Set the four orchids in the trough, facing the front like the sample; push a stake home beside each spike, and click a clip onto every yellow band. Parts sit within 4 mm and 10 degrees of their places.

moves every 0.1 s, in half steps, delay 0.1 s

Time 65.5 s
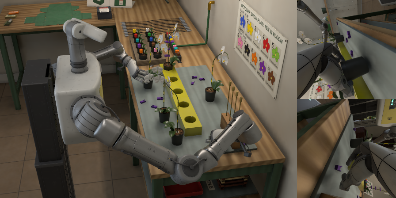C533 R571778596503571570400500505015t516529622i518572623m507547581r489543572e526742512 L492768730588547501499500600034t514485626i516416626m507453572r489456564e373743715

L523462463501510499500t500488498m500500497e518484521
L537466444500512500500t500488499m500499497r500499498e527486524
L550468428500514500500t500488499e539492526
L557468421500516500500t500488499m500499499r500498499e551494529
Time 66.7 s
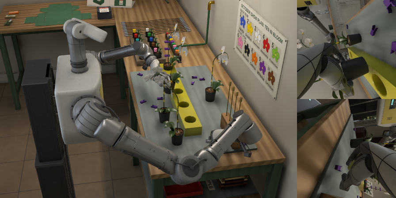C533 R571778596503571570400500505015t516529622i518572623m507547581r489543572e526742512 L523754689584548475528500596035t514485626i516416626m507452568r489453560e404741728

L554500421500508500500t499488498
L547502431501506499500t499489498
L536506448500504497500t499489498
L523508463499504499500t499488498
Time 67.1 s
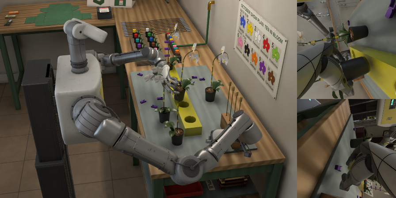C533 R571778596503571570400500505015t516529622i518572623m507547581r489543572e526742512 L536755671583548470534500594035t514485626i516416626m507452568r489453560e422744728

L510506482t499488499
Lt499488499
Lt499488499
Lt499488498
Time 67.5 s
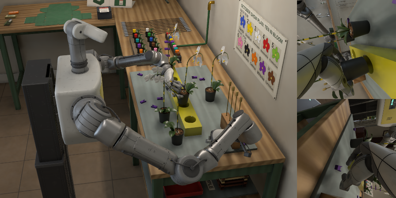C533 R571778596503571570400500505015t516529622i518572623m507547581r489543572e526742512 L538756668582547469535500593035t514485626i516416626m507452568r489453560e424745727

L497500497501500499500t499488498
L499508499499500493500t499488498
L499518499499500487500t499488498
L497526500499500490500t499489498
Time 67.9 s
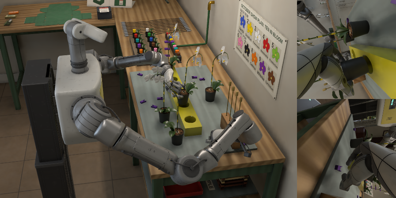C533 R571778596503571570400500505015t516529622i518572623m507547581r489543572e526742512 L538757668583545468536500593035t514484626i516416626m507452568r489453560e424747727

L496530499t499489498
L497534497t498489498
L500534497t498489499
L499528499t498489499
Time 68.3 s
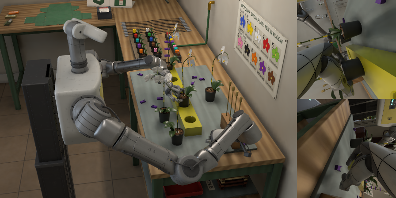C533 R571778596503571570400500505015t516529622i518572623m507547581r489543572e526742512 L538765668585541468536499593034t514484626i516416626m507452568r489453560e421752723

L497522500t498489499
L497512500t498489498i502512497
Lt498489498
Lt498489498
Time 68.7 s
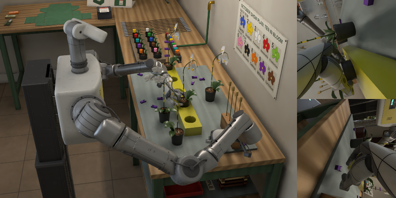C533 R571778596503571570400500505015t516529622i518572623m507547581r489543572e526742512 L538769667585541468536499593034t514484626i516415626m507452568r489453560e421754722

Lt498489498
Lt498492499i502509498
Lt499497500i500503500
L496498501t500501500i500500501
Lt500501501i500500501
Lt500501501i501500501
Li500500501
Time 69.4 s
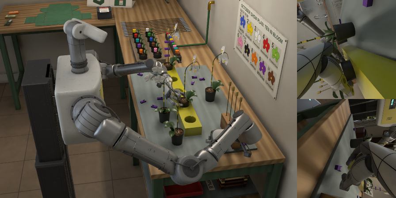C533 R571778596503571570400500505015t516529622i518572623m507547581r489543572e526742512 L538769668585542468536499593037t513485627i516413627m507452568r489453560e421754722

Lt499503503i500498503
Lt498507506i500493508m500501504r500501503
Lt498509506i501490508m500501506r500503507
Lt498509503i500490504m500500506r500503507
Li500495501m500500507r500502507
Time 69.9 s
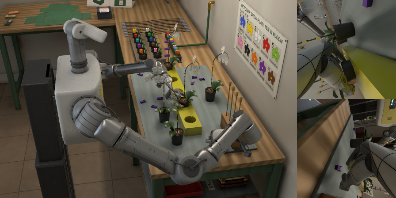C533 R571778596503571570400500505015t516529622i518572623m507547581r489543572e526742512 L538769668585542468535499593051t511495634i516402636m507453573r489456566e421754722

Lm500500506
Lm500501505r500500503
Lt500501500
L494496500m500500501
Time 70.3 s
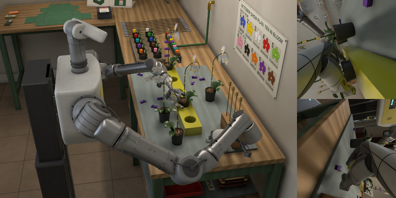C533 R571778596503571570400500505015t516529622i518572623m507547581r489543572e526742512 L538769668585542468536499593055t511498634i516400636m507453579r489456571e421754722

L475490506
L452482514
L443478517e449476511
L448480518e455476511
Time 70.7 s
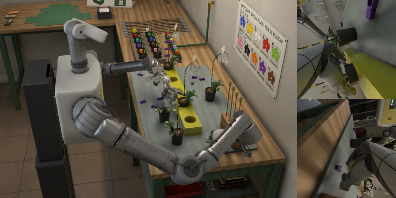C533 R571778596503571570400499505015t516529622i518572623m507547581r489543572e526742512 L532767670585542468535499594056t511498634i516400636m507453580r489456571e416752723

L467488510
hold
hold
hold
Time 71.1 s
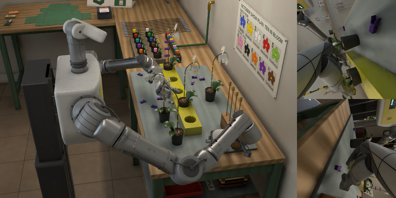C533 R571778596503571570400500505015t516529622i518572623m507547581r489543572e526742512 L526765672585542468535499594056t511498634i516400636m507453580r489456571e408749725

L500490520501492504500t500498500i500501500
L500478545503482508500t501495500i500504500
L502468571504470518500t502492497i500508498
L509464586504462527500t502490493i500510494
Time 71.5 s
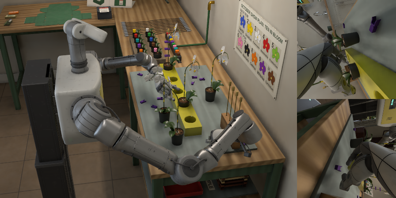C533 R571778596503571570400500505015t516529622i518572623m507547581r489543572e526742512 L526762679585546476527499596051t511495634i516402636m507453580r489456571e407746726

L521466592500456531500t503489490i500510491
L533476591497452531500t502490491i500509490e518428533
L549488587494448528500t502490495i501509494
L562498585491446523500t502492498i501510497
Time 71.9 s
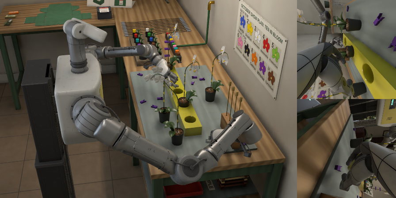C533 R571778596503571570400500505015t516529622i518572623m507547581r489543572e526741512 L533758702575566505490503599028t515480623i516418624m507453580r489456571e409728734

L569508581489444517500t501494499i501510499
L570516577489444514500i501505500
L566522570490444513500t501497500i501504500e561540488
L560526564493442513500t500496500e564554479
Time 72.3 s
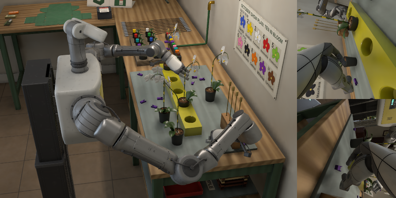C533 R571778596503571570400500505015t516529622i518572623m507547581r489543572e526741512 L546761718562575523457508590019t516475622i518426624m507453580r489456571e417728735

L551530560493442513500t499503500i500504499e562558475
L541532555491444514500t500499499i501506498m500500499r500500499e562554472
L531534551490444516500t501497500i500501500m500500501r500500501e562550469
L522536548490444518500t500496500i500501500m500500501r500501500e562542469
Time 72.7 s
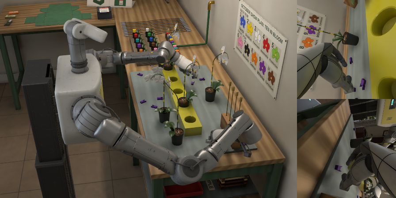C533 R571778596503571570400500505015t516529622i518572623m507547581r489543572e526742512 L555768732540583538424507565016t516474622i518431622m507453579r489456571e429738731

L515538541487448518500t500493499i500504499m500500497r500500498
L511536534487454515500t500499500i499498500m500499500r500500501
L506532523489464511500m500500501r500500501
L501526510493474507500i499496501
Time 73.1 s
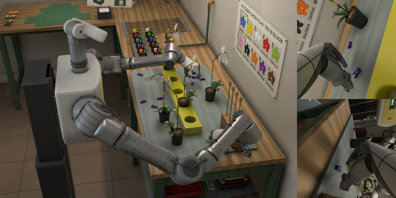C533 R571778596503571570400500505015t516529622i518572623m507547581r489543572e526742512 L557776741515591539406502533011t517468621i518431623m507453579r489457571e440744726

L499514501497486503500
hold
hold
hold
L497508492500504500500
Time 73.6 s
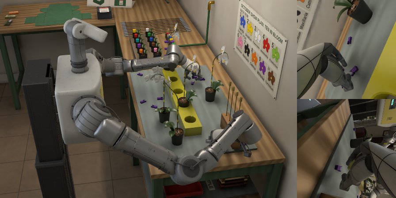C533 R571778596503571570400500505015t516529622i518572623m507547581r489543572e526742512 L557778742510592538403500525013t516470622i518428623m507453580r489457572e443747724

L496518487501506501500
L496524487501506501500
L496524490500506500500
L496518493
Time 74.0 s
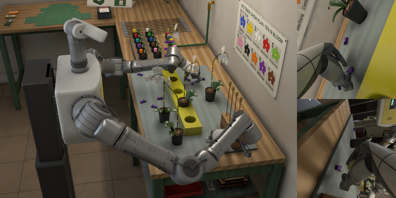C533 R571778596503571570400500505015t516529622i518572623m507547581r489543572e526742512 L557782740511592538404500528013t516470622i518428623m507453580r489457572e442748723

L497510494
hold
Li500500501
hold
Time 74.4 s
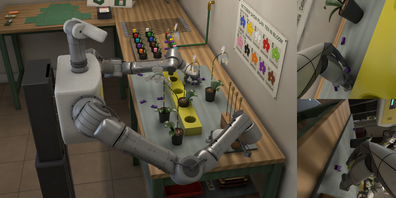C533 R571778596503571570400500505015t516529622i518572623m507547581r489543572e526742512 L557784740512592538404500529013t516470622i518429623m507453580r489457572e441749723

hold
Lt500497501i500502501
Lt501496501i501504501
Lt501496500
Lt501494500i501505500
Lt501494500i501506500
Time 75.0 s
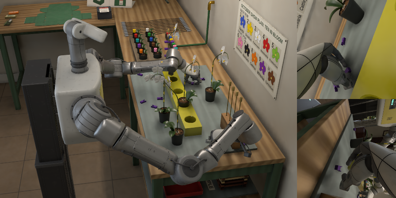C533 R571778596503571570400500505015t516529622i518572623m507547581r489543572e526742512 L557784739512592538404501529007t517465622i518431624m507453580r489457572e441749723

hold
Lt501495500i501506500
Lt501495500i501507499
Lt501495500
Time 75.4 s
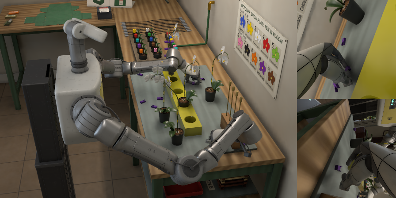C533 R571778596503571570400500505015t516529622i518572623m507547581r489543572e526742512 L557784739512592537404501530000t518459623i518432625m507453580r489457572e442749723

Lt500495498i501508496m500500499r500500499
Lt502485492i504519490m500500497r500500497
Lt503476486i506527483m500500496
L496496499t503474485i506528483r500500497
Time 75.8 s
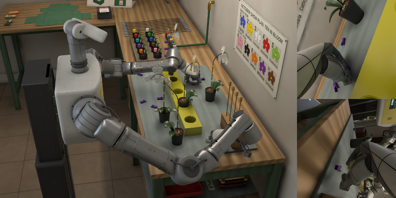C533 R571778596503571570400500505015t516529622i518572623m507547581r489543572e526742512 L557784739512592537404501530000t518457622i519434623m507453578r489457570e441749723

L496480499t503474486i505527485m500500497r500500497
L490456496501508501500t503475487i505524487m500500497r500500497
L477434489504520501500t502480491i503519491m500500497r500500497
L453424479508534500500t501485493i502513494m500500497r500499497
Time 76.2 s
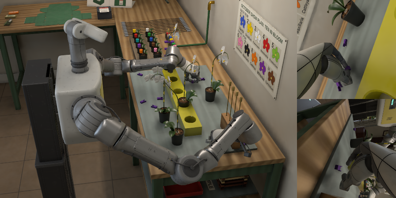C533 R571778596503571570400499505015t516529622i518572623m507547581r489543572e526742512 L556779739512592538406499533000t518458622i519435623m507453574r489457566e441747724

L425426464511546500500t502483492i500516492m500500497r500499497
L403434458513554499500t502480491i495518491m500500497r500499497e405436541
L389448456510556499500t503478489i502521489m500500497r500499497e394434532
L386468461501556501500t504475487i505523487m500499497e394432523
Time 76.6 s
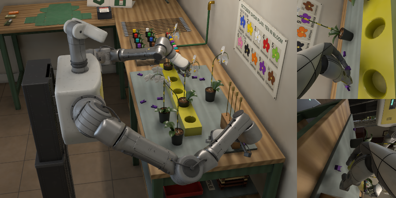C533 R571778596503571570400499505015t516529622i518572623m507547581r489543572e526742512 L540765732527588539422496562000t518458622i519435623m507453571r489455562e426735733

L387490468493554504500t504472485i505525485r500499499e405440512
L394510475489552506500t504472485m500499499r500498499e421460502
L400528481489550508500t504472484m500499499e438486494
L408548484490550510500t504472484e455502491
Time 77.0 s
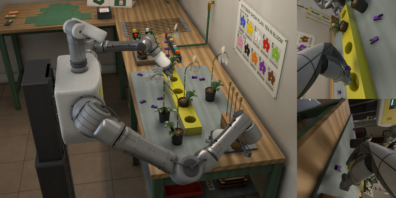C533 R571778596503571570400499505015t516529622i518572623m507547581r489543572e526741512 L518764725538589524451497587000t518458622i519435623m507452568r489454560e404723735

L415566485491550508500t504472484e469518489
L432572488494542506500t504472484
L459568493497528503500t504472484
L482554496500514503500t504472484
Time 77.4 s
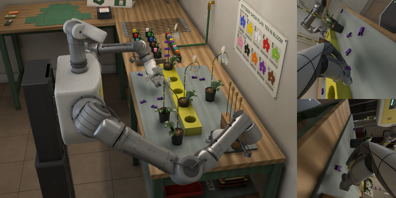C533 R571778596503571570400500505015t516529622i518572623m507547581r489543572e526742512 L503778722539592508480500598000t518458622i519435623m507451567r489453560e396726733

L494538497500506503500t504472484
L496520499t504475486i505523487
L497508497t503479490i503518491
Lt503480490
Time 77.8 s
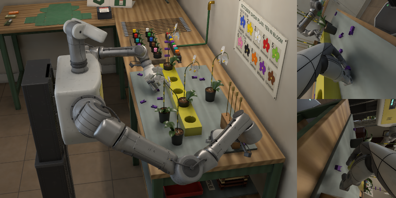C533 R571778596503571570400500505015t516529622i518572623m507547581r489543572e526742512 L502784722539592506485500599000t518458622i519435623m507451567r489453560e396730732

Lt503477489i504520490
Lt504474487i505522488
Lt502486494i502512495
L497504500t500500499i500501500
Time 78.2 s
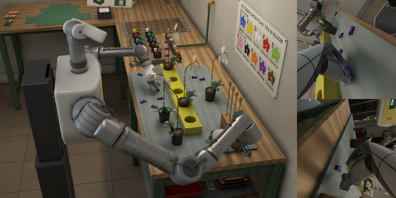C533 R571778596503571570400500505015t516529622i518572623m507547581r489543572e526742512 L502784722539592506485500599000t518458622i519435623m507451567r489453560e397730732

Lt500501500i500499500
hold
Lt500501500i500499500
Li500498501
L497502497t499505500i499494501m500500501r500500501
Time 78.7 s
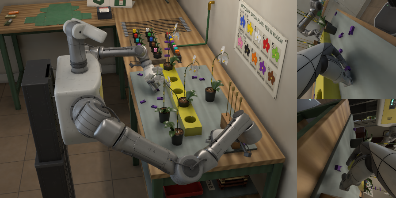C533 R571778596503571570400500505015t516529622i518572623m507547581r489543572e526742512 L502784722538592506485500599001t518460622i519434622m507451567r489453560e397730732

Lt498512500i498489501m500501506r500502505
Lt498513501i498488502
Lt498512501i498488502m500500506r500501506
Lt498508501i498490502m500500506r500501506
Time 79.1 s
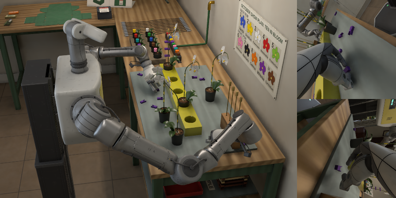C533 R571778596503571570400500505015t516529622i518572623m507547581r489543572e526742512 L502785722538592506485500599012t517469621i518429622m507452572r489455564e397730731

Lt499503501i499496502m500501507r500502506
Lt500496499i500502500m500501505
Lt501485497i502513497m500500499r500500499
Lt502475492i504522491m500500496r500500497
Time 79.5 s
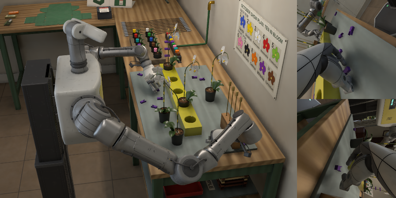C533 R571778596503571570400500505015t516529622i518572623m507547581r489543572e526742512 L502784722538592506485500599019t516474622i517425623m507453580r489457571e396730732

Lt502474491i505525488r500500497
L499484499t498509503i498492504m500500502r500500502
L499462496t497512504i497489505m500500504
L509438492501492501500t497515504i497487506r500500503
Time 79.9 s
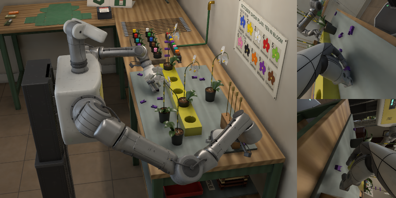C533 R571778596503571570400500505015t516529622i518572623m507547581r489543572e526742512 L502783722538592506484500599003t518463620i520434621m507453578r489457569e396729732

L524420487501480504500t499507502i499495502
L550416482501468507500t500500499i500501500
L576420475503462508500
L596430472501460507500i500502499
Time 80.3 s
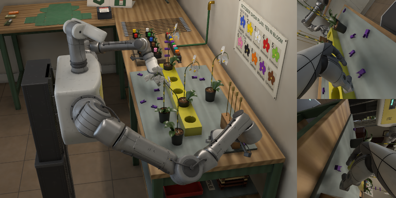C533 R571778596503571570400500505015t516529622i518572623m507547581r489543572e526742512 L507770720534593512472498596018t516473623i518426625m507453580r489457571e399722735

L609438474500458503500t500499500
L615448479499452499500
L615456485497448494500
L616472492494444494500
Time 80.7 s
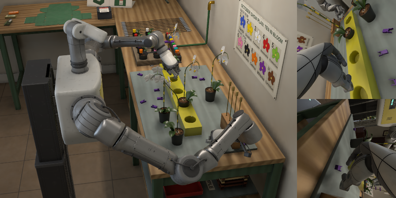C533 R571778596503571570400500505015t516529622i518572623m507547581r489543572e526742512 L529757716525595521444496583015t516471622i518427624m507453580r489457571e418717738

L616490503492442494500
L613512515487442499500
L612532525486442503500
L609550530482444507500
